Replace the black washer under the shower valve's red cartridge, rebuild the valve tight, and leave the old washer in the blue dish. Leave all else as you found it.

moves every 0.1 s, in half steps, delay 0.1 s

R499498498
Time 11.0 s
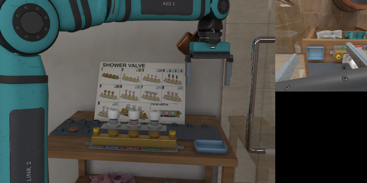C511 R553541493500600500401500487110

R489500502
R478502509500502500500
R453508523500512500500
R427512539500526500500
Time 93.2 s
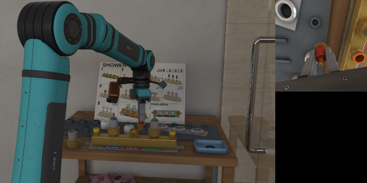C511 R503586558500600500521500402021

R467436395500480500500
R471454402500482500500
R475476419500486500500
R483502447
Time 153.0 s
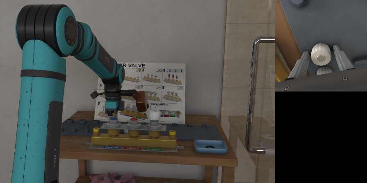C511 R475602571500600500511500599055

hold
hold
hold
R499494498
R499486498
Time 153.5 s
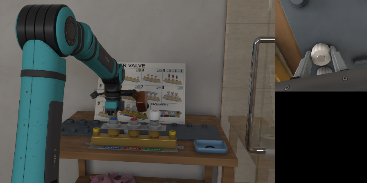C511 R475602571500600500511500599040

R500472496
R500456493
R509438480
R519418462
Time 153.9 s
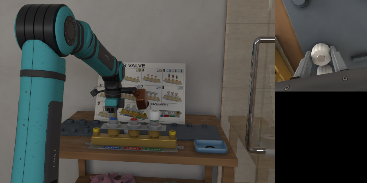C511 R475598570500600500511500599040

R536404437
R550398414
R561406398
R564416388
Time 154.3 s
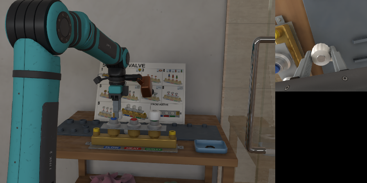C511 R481583561500600500511500599040

R564432388
R560452396
R546478419
R528504447
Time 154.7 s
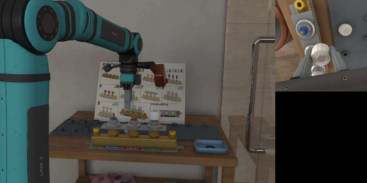C511 R493570542500600501511499599040

R513514473
R504512488
hold
hold
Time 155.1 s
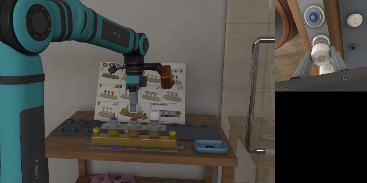C511 R497572535500600500511500599040

hold
R499500498
R499504498
R499516498
R499524498
